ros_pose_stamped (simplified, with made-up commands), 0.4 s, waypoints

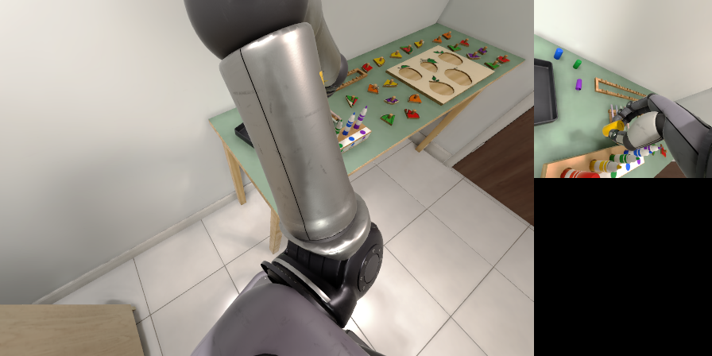R 327 -503 174, 1 -2 -100, 53 -85 2, 10, tips 12 27 104, 20 49 105, 5 50 105, -8 36 47. Base. Head -48 58. Camera 96 -53 580, 35 -39 -85, -75 -66 0
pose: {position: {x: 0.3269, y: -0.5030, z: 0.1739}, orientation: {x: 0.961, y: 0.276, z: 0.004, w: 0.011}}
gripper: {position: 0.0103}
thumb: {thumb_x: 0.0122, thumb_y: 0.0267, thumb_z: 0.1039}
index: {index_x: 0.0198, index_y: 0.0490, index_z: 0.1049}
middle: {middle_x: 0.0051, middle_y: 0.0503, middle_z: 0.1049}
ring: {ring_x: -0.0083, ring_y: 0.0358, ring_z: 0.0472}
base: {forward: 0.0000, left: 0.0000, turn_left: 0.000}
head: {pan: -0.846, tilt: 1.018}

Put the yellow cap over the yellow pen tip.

pose: {position: {x: 0.2622, y: -0.5165, z: 0.1762}, orientation: {x: 0.961, y: 0.276, z: 0.011, w: 0.024}}
gripper: {position: 0.0000}
thumb: {thumb_x: 0.0138, thumb_y: 0.0397, thumb_z: 0.1000}
index: {index_x: 0.0183, index_y: 0.0420, index_z: 0.1026}
middle: {middle_x: 0.0047, middle_y: 0.0451, middle_z: 0.1025}
ring: {ring_x: -0.0082, ring_y: 0.0355, ring_z: 0.0474}
base: {forward: -0.0001, left: -0.0001, turn_left: 0.000}
head: {pan: -0.844, tilt: 1.017}
